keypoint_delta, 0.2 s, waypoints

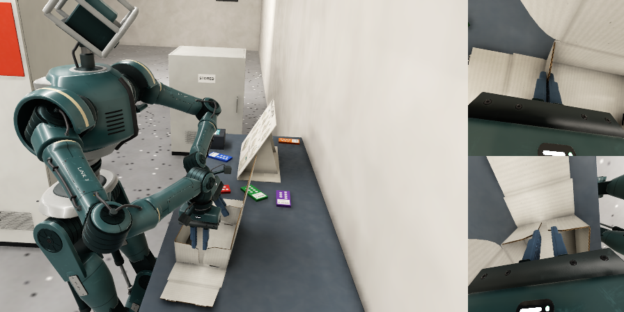R -74 672 888, 0 100 -1, -98 0 18, 21. L -2 702 1113, 53 84 -11, -20 0 -98, 2. Base. Camera 753, 2 40 92, 100 -4 0

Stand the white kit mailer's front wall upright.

R502507499504499499496499501 L501503500492502476501503519
